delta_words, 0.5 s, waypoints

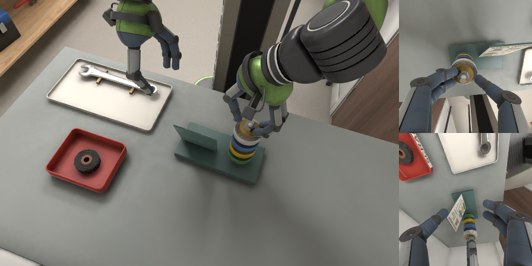R -58 411 392, 26 96 -14, 48 0 88, 63, tips 0 -41 146, 12 40 146, -12 39 146. L 121 435 301, 0 100 0, -85 0 52, 31, tips 0 25 146, 12 -22 146, -12 -25 147. Base. Camera 596, 5 85 53, 100 -5 0

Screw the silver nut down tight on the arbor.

R right 0 open 1t500500500i500500500m500499500 L right 7 up 20 away 2 tipaway 0 open 21t500508500i500482502m500494500 B500500500
